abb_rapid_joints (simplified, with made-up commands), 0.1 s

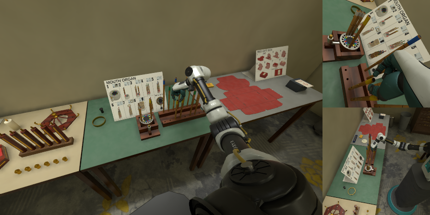R joints 34 41 74 61 -84 -41, 536 -463 226, 0 0 -100, 84 55 0, 9, tips 15 30 125, 15 64 125, 6 44 74, -10 40 66, -21 39 59. Torso joints 456. Base. Head -32 44. Camera 61 -49 762, 61 -38 -70, -53 -85 0
MoveAbsJ [34.0,41.1,74.4,60.8,-83.9,-40.8], v10, fine, tool0;
g_MoveTo 9.1;
Set_thumb [15.2,29.6,124.6];
Set_index [15.5,63.8,125.1];
Set_middle [6.2,43.7,74.3];
Set_ring [-9.8,39.9,65.8];
Set_little [-21.4,38.7,59.3];
Set_torso [456.0];
Set_base [0.0,0.0,0.0];
Set_head [-32.0,44.1];

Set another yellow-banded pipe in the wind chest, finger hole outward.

MoveAbsJ [34.0,40.4,73.5,60.1,-83.7,-41.9], v80, fine, tool0;
g_MoveTo 1.2;
Set_thumb [15.2,35.4,124.6];
Set_index [15.5,59.6,125.8];
Set_middle [6.6,42.8,73.8];
Set_little [-21.2,38.6,59.2];
Set_base [0.1,-0.1,0.0];
